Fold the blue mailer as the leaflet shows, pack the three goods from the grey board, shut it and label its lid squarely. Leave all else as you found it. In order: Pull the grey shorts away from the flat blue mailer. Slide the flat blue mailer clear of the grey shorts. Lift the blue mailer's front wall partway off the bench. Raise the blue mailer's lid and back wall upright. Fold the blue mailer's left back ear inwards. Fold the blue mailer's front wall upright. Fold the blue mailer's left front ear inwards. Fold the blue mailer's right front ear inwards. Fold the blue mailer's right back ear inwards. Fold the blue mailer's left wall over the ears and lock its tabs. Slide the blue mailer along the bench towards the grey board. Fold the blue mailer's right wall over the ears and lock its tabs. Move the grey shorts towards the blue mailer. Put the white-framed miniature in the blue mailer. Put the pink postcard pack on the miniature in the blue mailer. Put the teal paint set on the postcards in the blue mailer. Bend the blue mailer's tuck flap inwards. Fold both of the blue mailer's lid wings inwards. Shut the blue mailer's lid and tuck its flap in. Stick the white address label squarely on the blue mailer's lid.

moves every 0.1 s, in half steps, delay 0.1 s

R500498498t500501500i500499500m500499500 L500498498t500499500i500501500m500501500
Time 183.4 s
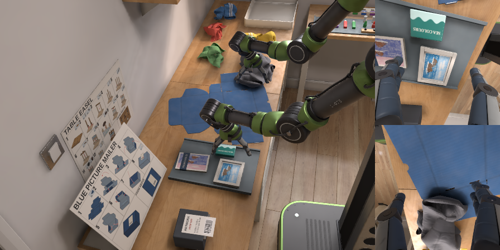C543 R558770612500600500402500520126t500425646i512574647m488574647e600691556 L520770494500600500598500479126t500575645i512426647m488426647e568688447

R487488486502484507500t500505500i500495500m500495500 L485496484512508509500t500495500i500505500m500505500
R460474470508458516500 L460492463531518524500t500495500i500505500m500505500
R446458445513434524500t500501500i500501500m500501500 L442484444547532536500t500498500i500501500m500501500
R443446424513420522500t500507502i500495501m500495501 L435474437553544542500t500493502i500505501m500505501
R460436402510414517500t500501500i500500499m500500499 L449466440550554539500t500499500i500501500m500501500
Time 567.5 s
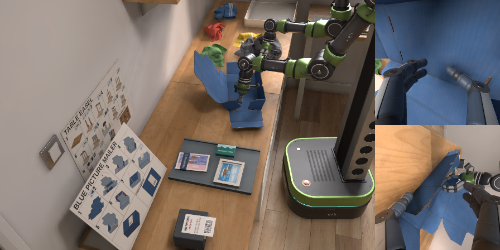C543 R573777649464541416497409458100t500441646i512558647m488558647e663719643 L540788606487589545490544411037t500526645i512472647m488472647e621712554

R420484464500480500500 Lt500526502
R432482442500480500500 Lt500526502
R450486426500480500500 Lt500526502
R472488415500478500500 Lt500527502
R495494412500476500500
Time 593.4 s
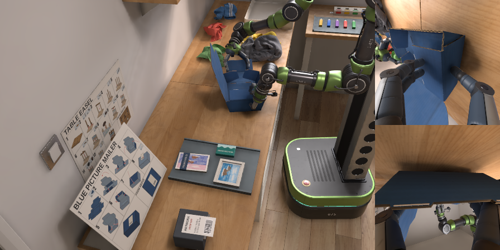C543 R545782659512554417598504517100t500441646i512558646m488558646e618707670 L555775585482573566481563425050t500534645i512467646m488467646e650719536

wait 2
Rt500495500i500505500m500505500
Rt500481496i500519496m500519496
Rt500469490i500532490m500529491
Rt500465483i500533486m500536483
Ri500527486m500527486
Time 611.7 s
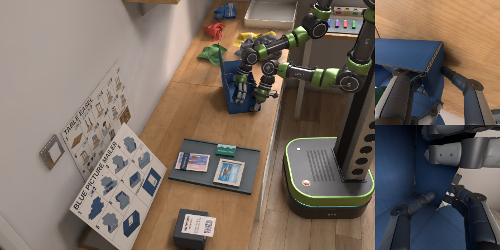C543 R536779583476545414536422449016t500486642i512522647m488517646e636717641 L554786581468590528487525404007t500514644i512488644m488491645e647719538

R505522495t500500501i500489497m500494499
hold
Rt500500501i500487497m500491498
Ri500486496 Li500501499
Ri500486496
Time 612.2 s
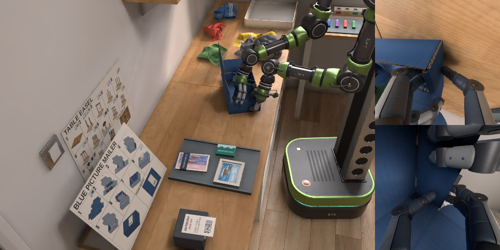C543 R536780582476544414536421449017t500489642i512525648m488521647e636717641 L554785581468590528488526404009t500515644i512487644m488490645e647719538

Rt500498501i500487496m500490497 Li500502499
Lm500502499
Rm500491497
Li500502500
Rt500500501i500485496m500489497
Rt500501500i500484496m500488497 L499498496m500502499
Rt500502500m500487497
Li500502499m500503498
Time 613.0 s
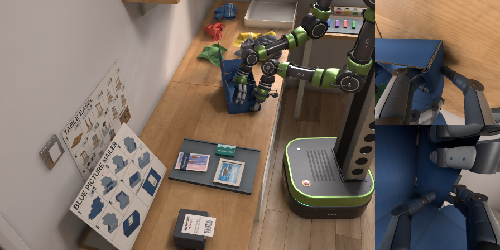C543 R536780582476544414536421449017t500489642i512525648m488521646e636717641 L554785581468590529488526404009t500515644i512487644m488490645e647719538

L500500498t500499500
Rt500501500m500488497 Lt500503502i500498502m500498501
R507516498 L500502498t500499502i500495503m500496502
R507520498 L500504498i500495502
R507522498t500500501i500485496 L500506498t500496500
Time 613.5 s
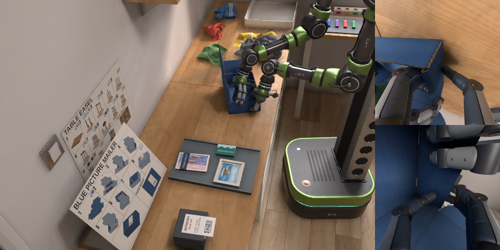C543 R536780583476544414536421449017t500489641i512525648m488521647e636717641 L554785581468590528488526404012t500515645i512485646m488488646e647719538

R507522496 L500508500t500495500
R507524496t500499501 L500508500t500495500
R507526496 L500508500t500496498i500504499m500503499
L500508500t500488493i500511496m500510496
Lt500481489i500516494m500516493
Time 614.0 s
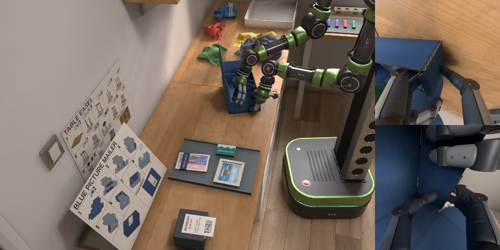C543 R535781583475544414536422449016t500491640i512525648m488523647e635716640 L554786580468590528488526404008t500511645i512484646m488487646e647719538

R510524494 Lt500481489i500514494m500516493
R510522494t500499502i500483495m500484495 L501502502
Ri500482495 Lt500482491
Rt500499502
R510522494 Lt500487494i500509497m500511496
R509526496 L501498502t500496498i500503499m500503499
R509530496 L502494500t500501500i500499500m500499500
R510534494 L500490500t500501500i500498500m500498500
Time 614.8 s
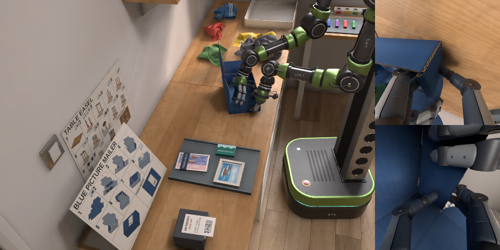C543 R535781583475545414536422449016t500492639i512526648m488524648e635716640 L554787580468590528488526404006t500510644i512487645m488489646e647719538

R510534494 L500490498
R512534495 L500492498
R512530495 Li500501500
Rt500498503i500478494m500480494 Lt500498499i500503500
Rm500479494 L498500500
Ri500477494
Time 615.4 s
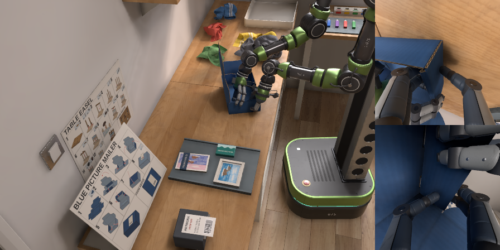C543 R535782583475545414536422449015t500495638i512529648m488526648e634716640 L554785580468590528488526404008t500512644i512486645m488487646e648719538

Rt500498503 Lt500498499
Li500502499
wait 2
L496500499t500497498i500502499
Li500503499
hold
L498500500
hold
Lt500502501i500499501m500498501
R512528495 L498502500t500505502i500497501m500503501
R512532495 L498504500t500505502i500497501
R512534495 L500508498m500504500
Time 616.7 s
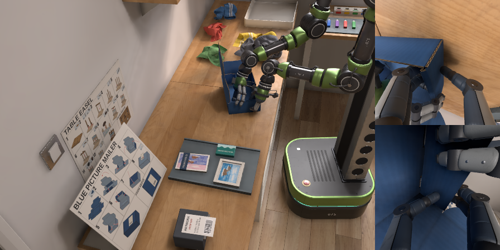C543 R535783583475545414536422449015t500496638i512529648m488526648e634716640 L554785581468590529488526404011t500514644i512485646m488487647e647719538

R514536495 L500510498t500502501m500505500
R514538493 L500510498m500505500
R514540493 L499510498t500497499i500503499m500503498
L499508498t500488495i500509497m500509495
Rm500476493 Lt500480490i500515494m500515492
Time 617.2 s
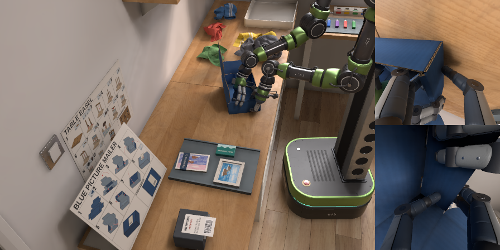C543 R535783583475544414536422449015t500498637i512531648m488528648e634716640 L554786581468590529487526404010t500515645i512485646m488491646e647719538

Rt500496503i500473493 Lt500482491i500514494m500516492
Rt500497503m500474492 Lt500483492m500517492
Ri500472493 L499502498
Rt500498503i500471492m500473491 Li500513495m500518492
R516528496t500499503m500472491
R515514498
R515498498i500471492
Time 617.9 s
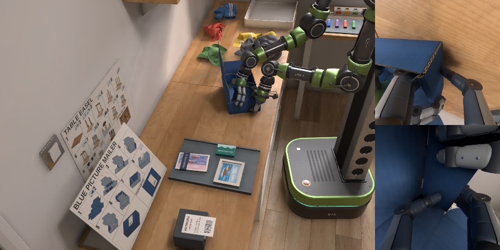C543 R535784583475545414535422449014t500498636i512531648m488528648e633716640 L554787581468590528487526404004t500511643i512489645m488491646e647719538

R515480499
R513464499
R510448500t500502501i500479494m500480493
R508434502494496501500t500503500i500485495m500485494
R507432496492492500500t500503501i500489496m500489496 Lt500486494i500514494m500519491
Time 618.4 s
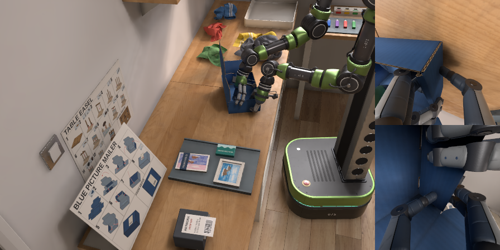C543 R536780582475548416535423446014t500490640i512521648m488520648e637717640 L554786581468590529487526404003t500510642i512489645m488491646e647719538

R502436490492490500500t500503500i500492497m500492497
R500444484494486499500t500505499i500495498m500494498
R500456482496488499500t500491505i500505502m500506502
R501470488498490500500
R502484492t500492503i500504501
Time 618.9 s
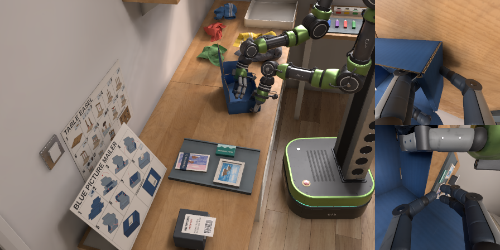C543 R536767581481546413538422450007t500489642i512514646m488512645e637717641 L554787580468591528488526404003t500511643i512489645m488491646e647719538

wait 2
Rm500501500
R502498500 L502498500500500500500
R504498499
R504496499
hold
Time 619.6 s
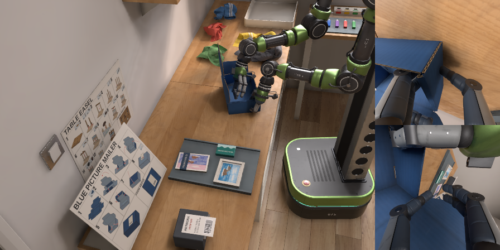C543 R536765580483545413539422452020t500481645i512518647m488518647e636717641 L554787580469591528488526404004t500511643i512489645m488491646e647719538

R504498499
hold
hold
Lt500486494m500519490
R502500500
R500510500
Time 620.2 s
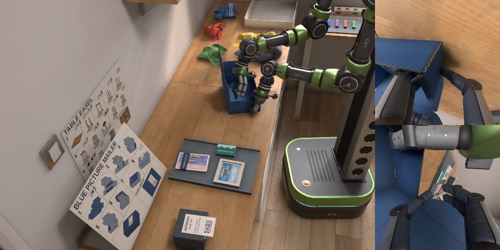C543 R537765579483545413539422452020t500481645i512518647m488518647e637717641 L554787580469591528488526404004t500511643i512489645m488491646e647719538

R500522500500502500500
R500530500 L500500498500498500500
R500532502 L500500498500496500500
R500528502
R501528504 L500500500500494502500
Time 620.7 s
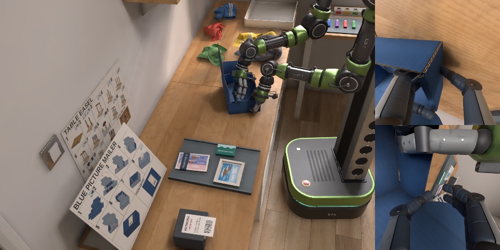C543 R536770580482545413538421452018t500483645i512518647m488518647e636717640 L554787580469591528489526404004t500511643i512489645m488491646e647719538

R503532503t500496502 L500500500501494502500
R505536503t500492503 L500500498501494502500m500520489
R507540504t500488504 L500500498502494500500
R509542504t500483506 L499500498500494500500
R512540503t500478507
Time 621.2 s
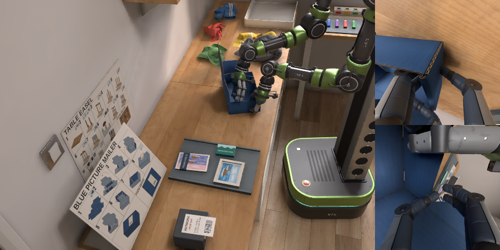C543 R535773580481544412539422452005t500496640i512518647m488518647e635716640 L554787580467591527493526404003t500511643i512490644m488491646e647719538

Rt500473509
Rt500468510
Rt500496501
Rt500506498i500497499
Rt500510498
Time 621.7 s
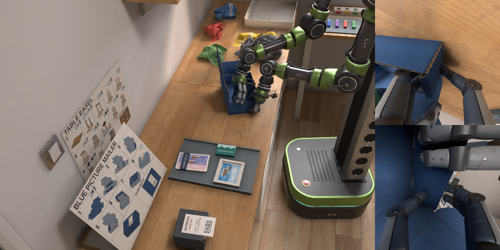C543 R536778581482545413538421451030t500472648i512520647m488518647e634716640 L553787580467591526494526403003t500511643i512490644m488492646e646719539

Rt500508498
Rt500507498
R502496500i500497499 L506502501
Rt500505498
Rt500504499i500496499
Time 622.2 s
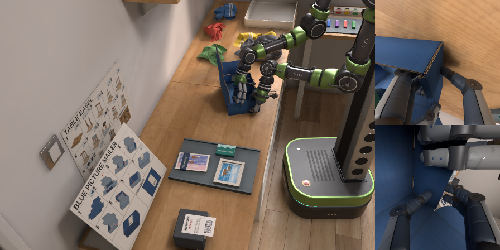C543 R537778581482546413538422451021t500480645i512520647m488518647e635716640 L553787580467591526494525403004t500511643i512490644m488492646e646719539

hold
Ri500496499
hold
Rt500502500i500496499
R502492500
R502472500t500501500i500495499
R503450497
R503436486i500498500
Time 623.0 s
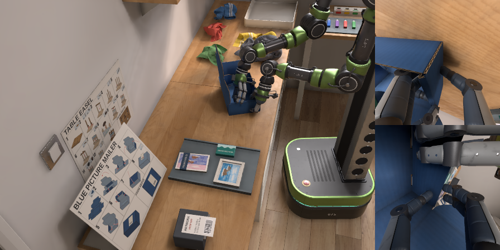C543 R537775581482546413538422451018t500482645i512516646m488518647e635716640 L554787580467591526494525403004t500511643i512490644m488492646e647719538

R503438478i500502500
R503456480
R501478488t500499500 Lt500486494m500520488
Ri500502500
L502500500
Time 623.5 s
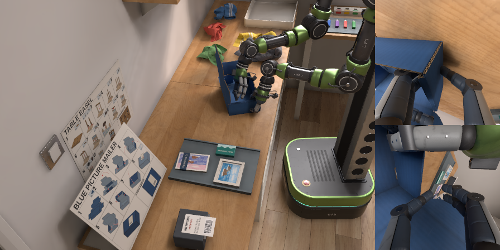C543 R537766578482546413538422451018t500482645i512517646m488518647e637717640 L554787580467591526494525403003t500511643i512490645m488492646e647719538

hold
hold
R500506498500494500500
R500514498500490500500
R499522498500488500500
R500526500
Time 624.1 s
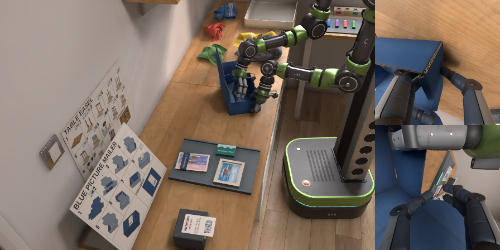C543 R537768578485545412540421453020t500481645i512518646m488518647e635716640 L554787580467591526494525403004t500511643i512490645m488492646e647719538

R502526500
R501524502
R503528503t500497501
R505532505t500494502
R507536504t500490504
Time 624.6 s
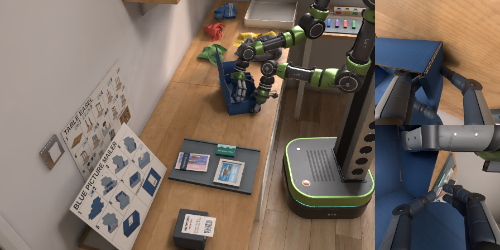C543 R536771578487545412542422454011t500490642i512518646m488518647e633716640 L554787580467591526494525403004t500512643i512490645m488492646e647719538

R509540504t500485505 Lt500487495m500521488
R512538503t500481507
Rt500475508
Rt500470509
Rt500466510
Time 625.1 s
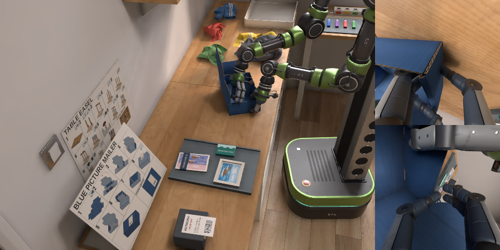C543 R535774578486544411542422454003t500498639i512518646m488518647e631715639 L554787580467591526494525403004t500512643i512490645m488492646e646719539

Rt500462510
Rt500458510
Rt500455509
R514534501t500452509
R514540501t500452509
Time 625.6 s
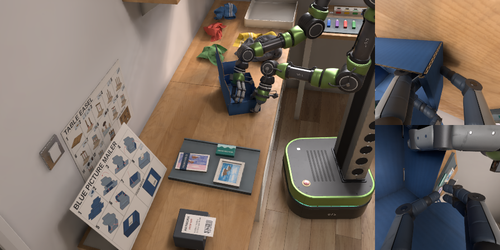C543 R535773578486544411542422454005t500496640i512518646m488518647e631715639 L554787580467591526494525403004t500512643i512490645m488492646e646719539

R514544501
R514546501t500452508
R514546501
R514546501
hold
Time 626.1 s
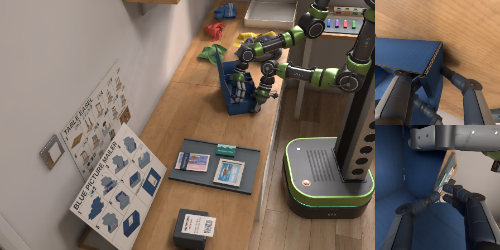C543 R535773578486544411543422455004t500497639i512518646m488518647e631715639 L554787580467591526494525403004t500512643i512490645m488492646e646719539

hold
hold
hold
L498502500500500500500
hold
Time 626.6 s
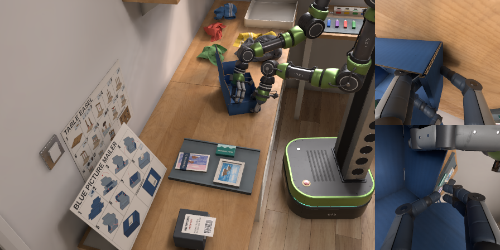C543 R535774578486544411543422455004t500497639i512518646m488518647e631715639 L554787580467591526494525403004t500512643i512490645m488492646e646719539

hold
hold
L496502499
hold
hold
hold
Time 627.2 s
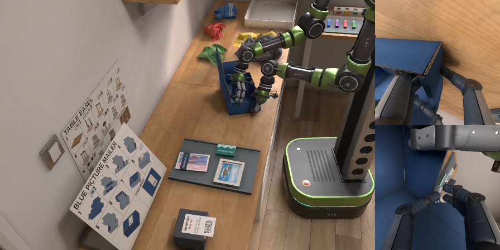C543 R535774578486544411543422455004t500497639i512518646m488518647e631715639 L554787580466591525494525403004t500511643i512490645m488492646e646719539

Lt500490497i500511495m500518491
L500500500t500496499i500504498m500507497
Lt500501500i500499500m500499500
L500500502t500502500i500498500m500498500
L500500502502500499500t500502500i500498500m500498500
hold
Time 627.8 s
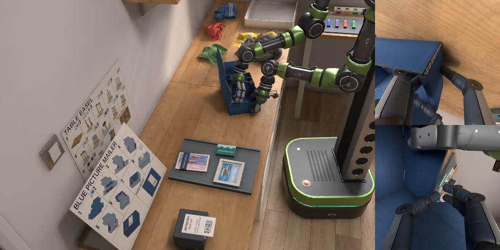C543 R535774579486544411543422455004t500497639i512518646m488518647e631715639 L554787580466591525494525403008t500513644i512488645m488490647e646719539

hold
hold
Lt500500499m500500499
hold
hold
hold
hold
Lt500499500
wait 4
L494502501
L492502500
Lt500499500
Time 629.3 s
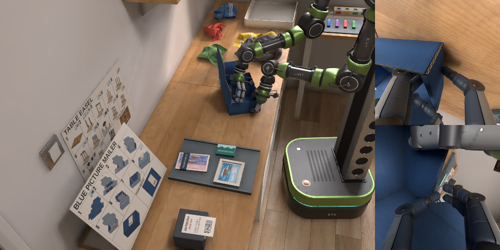C543 R535774579486544411543422455004t500497639i512518646m488518647e631715639 L554787580467591526494526404010t500515643i512486645m488489646e646719539

hold
hold
R515516499 L496504499t500504502i500500501m500501500
R515492498 Lt500505502i500502501m500504500
R514468495 Li500503501m500504501
R510454500503500497500 L498502500i500504501m500504501
